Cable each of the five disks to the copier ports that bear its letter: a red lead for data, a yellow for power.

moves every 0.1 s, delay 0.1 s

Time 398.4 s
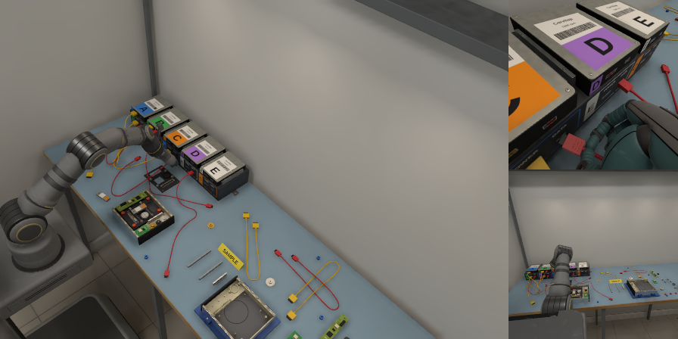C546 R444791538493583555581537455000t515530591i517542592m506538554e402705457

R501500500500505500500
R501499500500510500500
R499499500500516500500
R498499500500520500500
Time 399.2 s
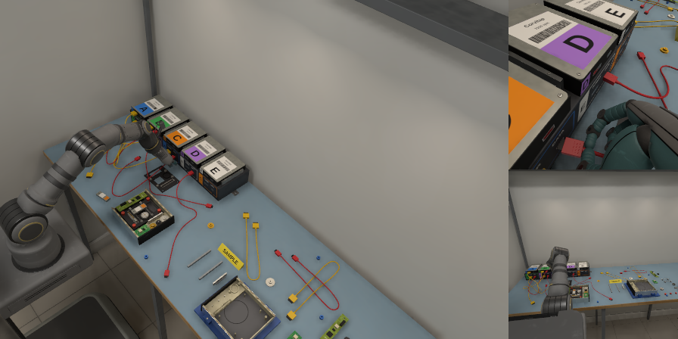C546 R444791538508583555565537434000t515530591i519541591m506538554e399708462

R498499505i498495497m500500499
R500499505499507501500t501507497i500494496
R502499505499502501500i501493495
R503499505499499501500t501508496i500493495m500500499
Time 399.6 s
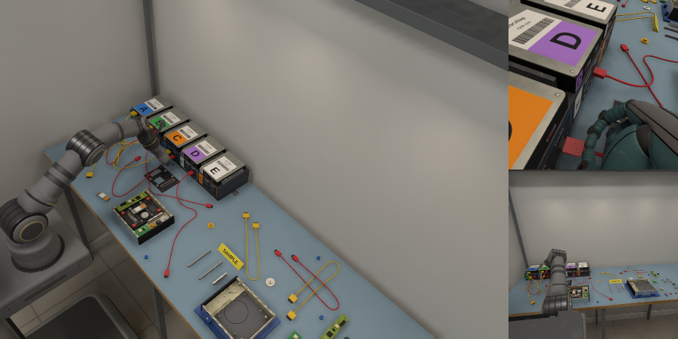C546 R443791539515584552555537425000t515531591i518541591m506538554e398711465

Rt501509496i500492495
hold
R503500503
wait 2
R504501505t502510495i502490494
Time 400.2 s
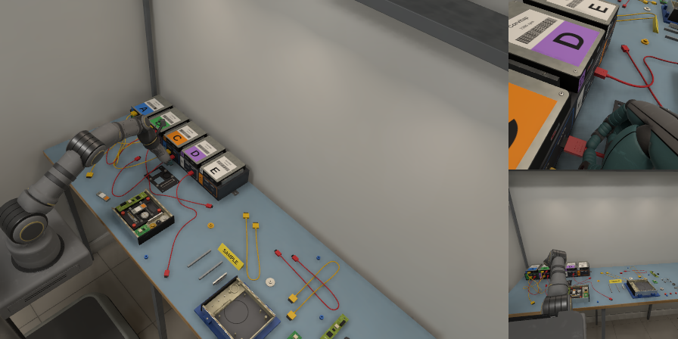C546 R443791540514585551555536425000t514531591i516542591m506538553e398712466

R505501506t503513492i503487491
R506501508t503514492
R507501509
hold
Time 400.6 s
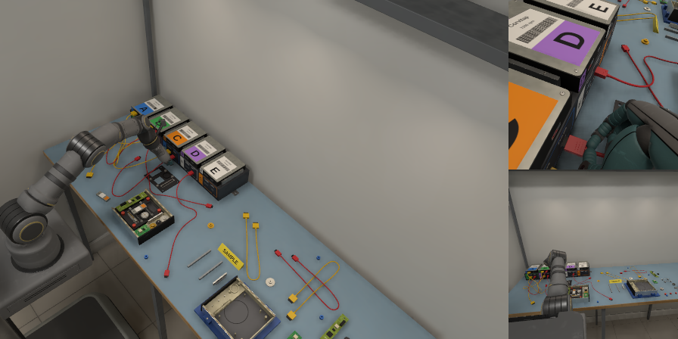C546 R443791540514585551555536425000t514532591i516542591m506538553e398712466

R508500508
hold
hold
hold
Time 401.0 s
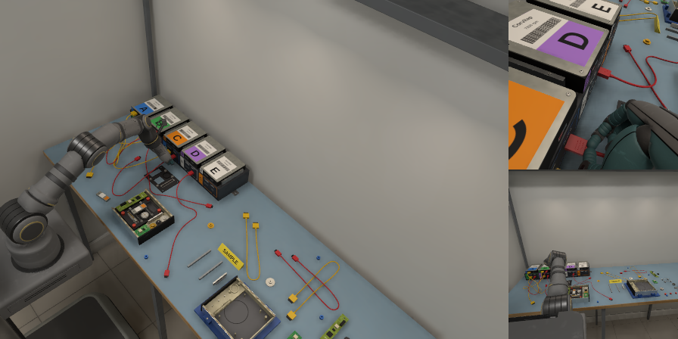C546 R444791541514585551555536425000t514532591i516542591m506538553e398714467

hold
R504500503
R502500502
Rt502509494i502492494m500500502
R501500501t501501498i500502498m500500504
Rt501495500i499509500m500498507
R501499500t501494501i499510501m500499507
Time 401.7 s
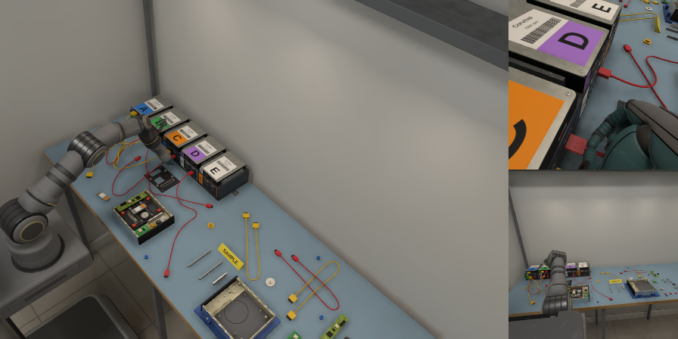C546 R443791541514585552555536425000t514532590i516543591m506538555e398713467

R499495498t501493501i498509501
R497489496t502494502i500504501
R493478492t502495501i500500501m500500501
R489468487i500501500
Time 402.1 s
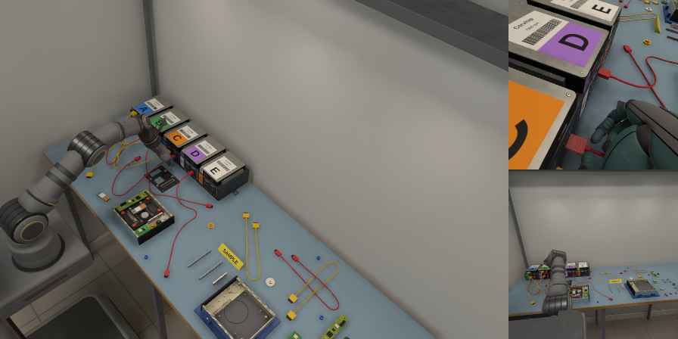C546 R443791541514584552556536425006t514526590i515554591m506536561e398712466

R487463485t500499500
R486462485t499500500
R489469488
R492476491
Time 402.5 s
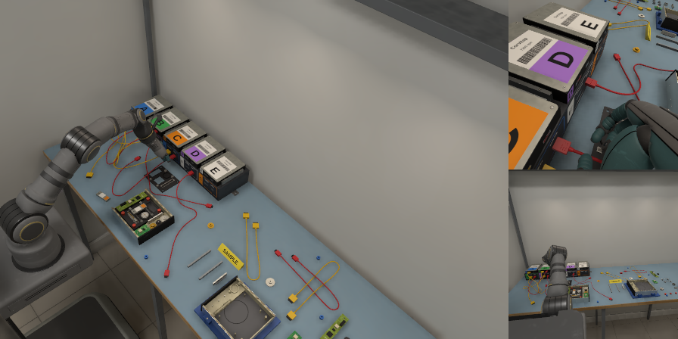C546 R440781537514584552556536425009t515524591i515554591m506536562e396704461

hold
hold
hold
R500499499
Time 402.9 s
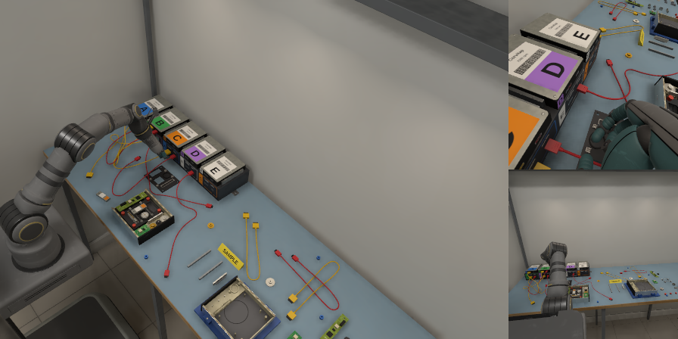C546 R437775535514584552556536425009t514524591i515554591m506536562e395700459

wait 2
R496499499499499499500
R489499500497498497500
R475498500494495494500
R461498500491493491500
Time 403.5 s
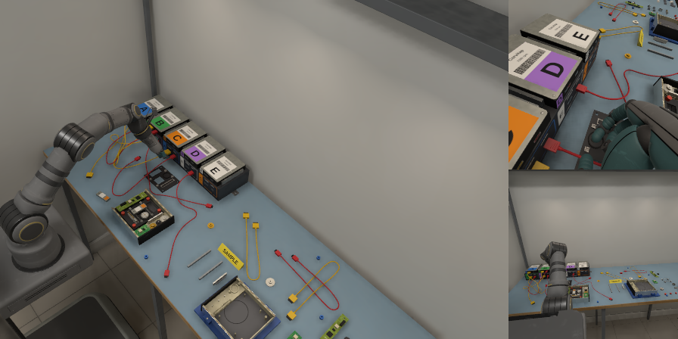C546 R437775535514585551556535425009t514524591i515555591m506536562e394699459

R446497500489490487500
R436498500487488485500
R433501501487488483500
R437506501488489483500
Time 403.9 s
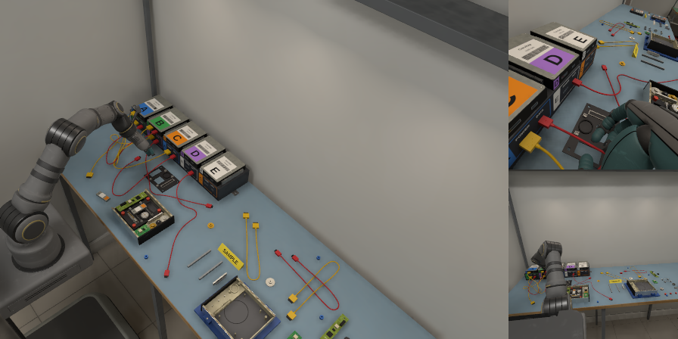C546 R423774535520588544566521428009t514524591i515555591m506536562e387697461

R447514503491491485500
R458522503493492488500
R472527504495494491500
R483529504497496494500
